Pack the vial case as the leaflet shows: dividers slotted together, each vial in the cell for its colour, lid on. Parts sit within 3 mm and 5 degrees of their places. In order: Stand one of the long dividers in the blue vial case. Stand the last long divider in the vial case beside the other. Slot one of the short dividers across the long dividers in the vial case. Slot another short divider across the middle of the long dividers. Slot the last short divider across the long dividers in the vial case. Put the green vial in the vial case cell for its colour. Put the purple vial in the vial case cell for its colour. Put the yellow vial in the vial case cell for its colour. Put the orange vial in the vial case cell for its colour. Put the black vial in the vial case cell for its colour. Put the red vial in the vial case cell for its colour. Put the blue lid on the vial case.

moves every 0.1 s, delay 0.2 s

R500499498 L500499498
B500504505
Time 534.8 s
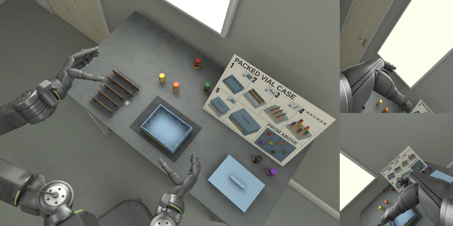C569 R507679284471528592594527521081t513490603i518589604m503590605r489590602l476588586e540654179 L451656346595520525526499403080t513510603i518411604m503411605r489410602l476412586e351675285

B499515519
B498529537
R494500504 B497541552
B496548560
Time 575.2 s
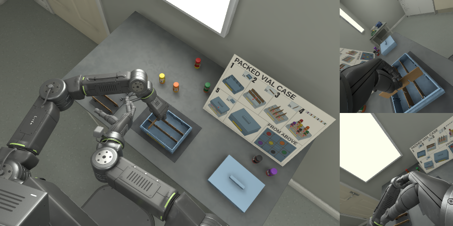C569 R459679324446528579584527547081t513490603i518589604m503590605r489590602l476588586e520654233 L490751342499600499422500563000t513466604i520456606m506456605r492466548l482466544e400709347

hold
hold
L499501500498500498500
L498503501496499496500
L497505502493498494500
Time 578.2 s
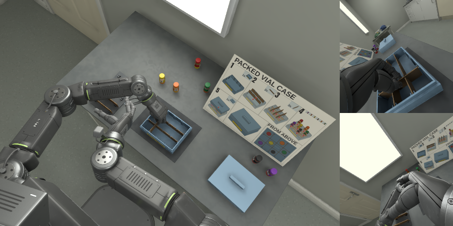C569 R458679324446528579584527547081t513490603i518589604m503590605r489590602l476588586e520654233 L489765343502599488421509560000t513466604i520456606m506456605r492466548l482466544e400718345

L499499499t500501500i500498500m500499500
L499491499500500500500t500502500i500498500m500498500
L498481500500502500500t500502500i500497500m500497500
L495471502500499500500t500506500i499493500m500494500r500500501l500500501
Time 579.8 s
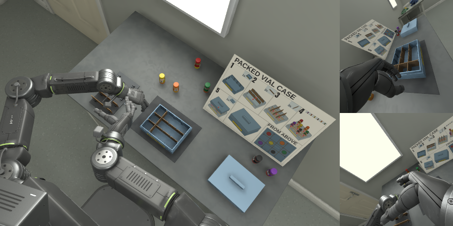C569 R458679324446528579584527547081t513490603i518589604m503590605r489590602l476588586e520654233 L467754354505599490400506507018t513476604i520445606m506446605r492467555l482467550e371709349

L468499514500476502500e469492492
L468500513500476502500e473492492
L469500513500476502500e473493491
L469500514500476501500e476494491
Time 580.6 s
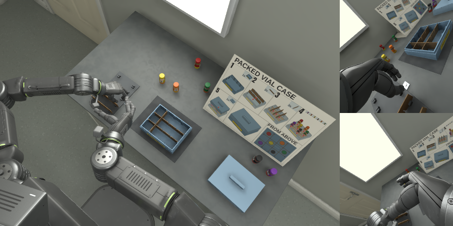C569 R458679325446528579584527547081t513490603i518589604m503590605r489590602l476588586e520654233 L446754364507600493411503454018t513476604i520445606m506446605r492466555l482467550e350704343

L471504513500478502500
L474507511500479502500
L478511509500482501500
L484517506500487501500
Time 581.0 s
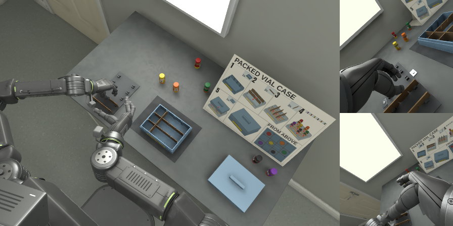C569 R458679324446528579584527547081t513490603i518589604m503590605r489590602l476588586e520654233 L436755369506600495427501432018t513476604i520445606m506446605r492466555l482467550e343704340

L490522503
L495523501
L498520500
L500513499
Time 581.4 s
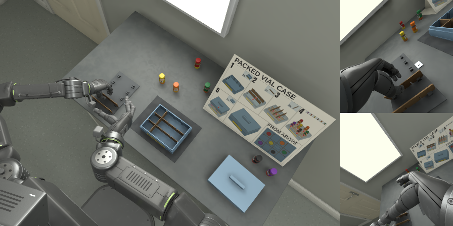C569 R458679324446528579584527547081t513490603i518589604m503590605r489590602l476588586e520654233 L431761372506600495437500422018t513476604i520445606m506446605r492466555l482467550e341705338

hold
L500502498
hold
hold
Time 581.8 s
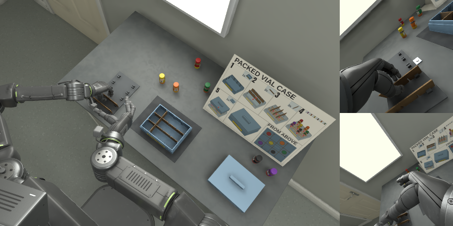C569 R458679325446528579584527547081t513490603i518589604m503590605r489590602l476588586e520654233 L431766372506600495437500422018t513476604i520445606m506446605r492466555l482467550e341706339

hold
L501497499501499500500t500496501i500506500m500504501
L501496499
Lt500495500i500506500m500505500
Lt500494500i500506500m500506500
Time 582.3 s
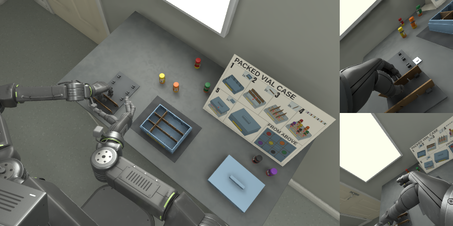C569 R458679325446528579584527547081t513490603i518589604m503590605r489590602l476588586e520654233 L431765372506600496438500422014t513474605i520448606m506447606r492466555l482467550e341706339

Lt499494500i500506500m500506500
Lt499495500i500506500m500506500
Lt500495499
Lt501493497i499504498m499503498
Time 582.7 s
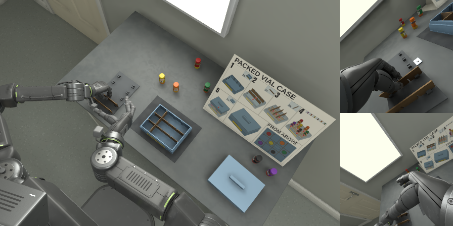C569 R458679325446528579584527547081t513490603i518589604m503590605r489590602l476588586e520654233 L431765372506600496438501422001t513468605i520455606m506454606r492466555l482467550e341706339

Lt501488495i498506497m499504497r500500498l501500498
Lt502485494i498507497m499506496
Lr500500497
Lt502487495l500500498
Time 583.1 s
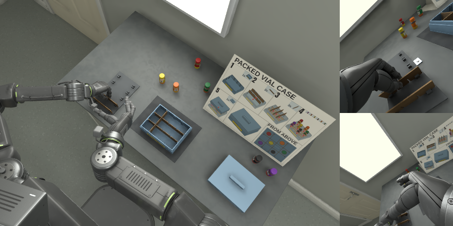C569 R458679325446528579584527547081t513490603i518589604m503590605r489590602l476588586e520654233 L431765372506600496438501422000t513466604i520456606m505456605r492466554l482467549e341706339

Lr499500498
Li497508497r499500498l500500498
hold
Lr500500498l501499498
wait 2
Lt503487495
hold
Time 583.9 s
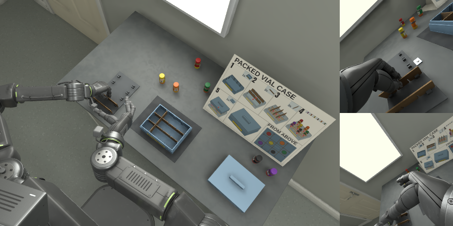C569 R458679325446528579584527547081t513490603i518589604m503590605r489590602l476588586e520654233 L431765372506600496438501422000t513466604i520456606m505456605r492466549l483466544e341706339

hold
Li499507497
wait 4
L500490498
L501480498501501500500
L507472495501505500500
L514469491501509501500
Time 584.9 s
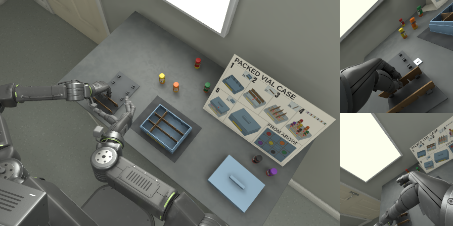C569 R458679325446528579584527547081t513490603i518589604m503590605r489590602l476588586e520654233 L431764372506600496438501422000t513466604i521456606m505456605r492466549l483466544e341706339

L523473487501515501500
L529481484501519501500
L533488482501523500500e519497511
L534492482501524500500
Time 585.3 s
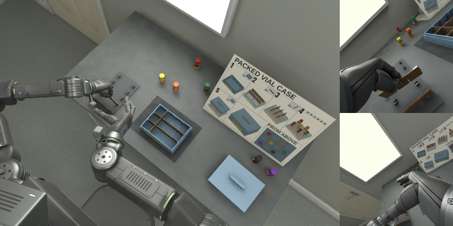C569 R458679324446528579584527547081t513490603i518589604m503590605r489590602l476588586e520654233 L436755369505600497429501429000t513466604i521456606m505456605r492466549l483466544e342704339

L534494481501524500500
L534496481501524500500
L535496480501524500500
L535496480501524500500
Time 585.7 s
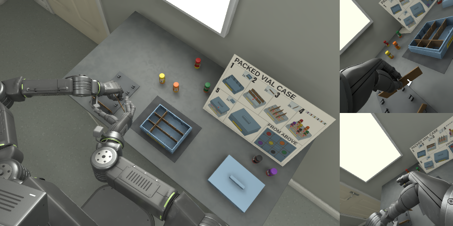C569 R458679325446528579584527547081t513490603i518589604m503590605r489590602l476588586e520654233 L447752363503600497413501451000t513466604i521456606m505456605r492466549l483466544e349704343

L535496480500524500500
L535496480500524500500
L535496481501524500500
L535496481501524500500e537499508
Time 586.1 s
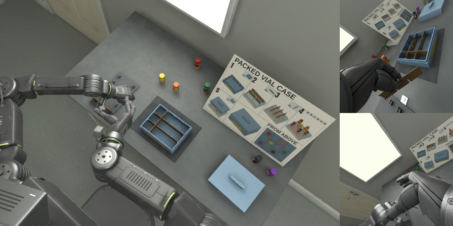C569 R458679325446528579584527547081t513490603i518589604m503590605r489590602l476588586e520654233 L458751357502600496403501477000t513466604i521456606m505456605r492466549l483466544e359705347

L535496481501524500500
L535495480501524500500
L534495480501524500500
L534495480501523500500
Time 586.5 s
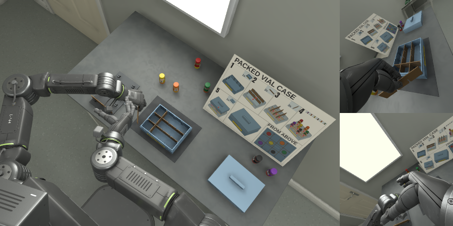C569 R458679324446528579584527547081t513490603i518589604m503590605r489590602l476588586e519654233 L470750351500600497400501504000t513466604i521456606m505456605r492466549l483466544e371705349

L534496480501524500500
L535496481501523499500
L533497481501523499500
L531497482501521500500
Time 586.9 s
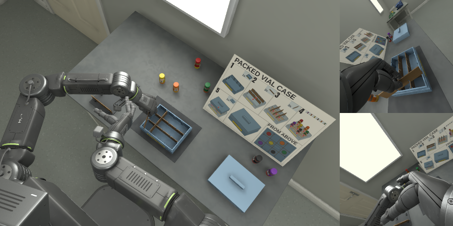C569 R458679324446528580584527547081t513490603i518589604m503590605r489590602l476588586e519654233 L481749345499600498405500531000t513466604i521456606m505456605r492466549l483466544e384706350

L528498484501519500500
L525499485501517500500
L522502487501513500500e533499491
L519505488501510500500
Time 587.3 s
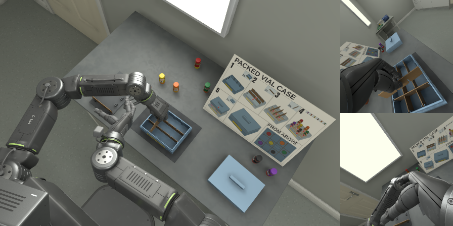C569 R458679324446528580584527547081t513490603i518589604m503590605r489590602l476588586e519654233 L491748339499600499415500553000t513466604i521456606m505456605r492466549l483466544e398707347

L513509492
L506512495
L502510498500501499500
hold
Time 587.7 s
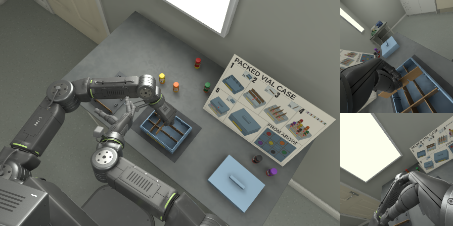C569 R459679324446528579584527547081t513490603i518589604m503590605r489590602l476588586e519654233 L498750336499600500422499562000t513466604i521456606m505456605r492466549l483466544e407708345

hold
hold
hold
hold
hold
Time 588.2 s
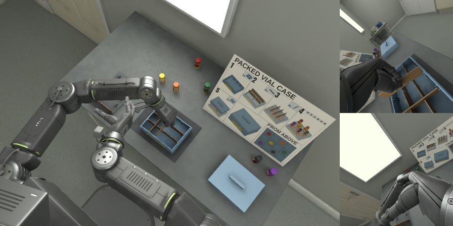C569 R459679324446528579584527547081t513490603i518589604m503590605r489590602l476588586e519654233 L498753336499600500422500563000t513466604i521456606m505456605r492466549l483466544e408709344

L498499500
hold
hold
L499500499
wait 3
L499500499499499500500
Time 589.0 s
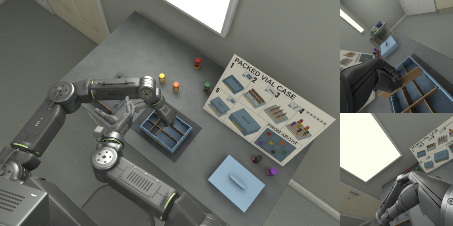C569 R459679324446528579584527547081t513490603i518589604m503590605r489590602l476588586e520654233 L498753336499600500422500563000t513466604i521456606m505456605r492466549l483466544e408709344

L499502498497499499500
L498504498495498498500
L498506499
L499506499
L499506498
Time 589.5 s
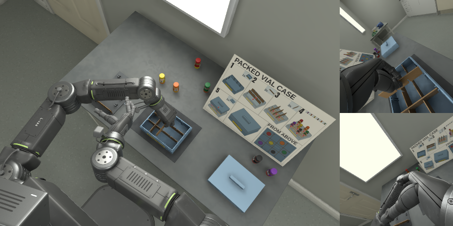C569 R459679324446528579584527547081t513490603i518589604m503590605r489590602l476588586e520654233 L497753336500600497421502562000t513466604i521456606m505456605r492466549l483466544e407710344

L498505497
L498505497
L498506498
L499507499499500501500
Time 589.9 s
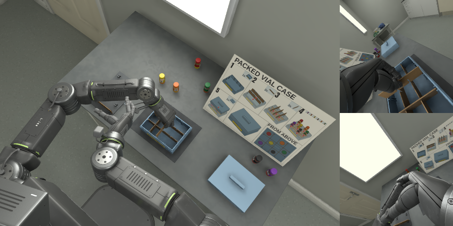C569 R459679324446528579584527547081t513490603i518589604m503590605r489590602l476588586e520654233 L497756335501600495421504561000t513466604i521456606m505456605r492466549l483466544e406712344

L500507500498500502500
L501506500497500502500
L501506500497500502500
L500507500497500502500
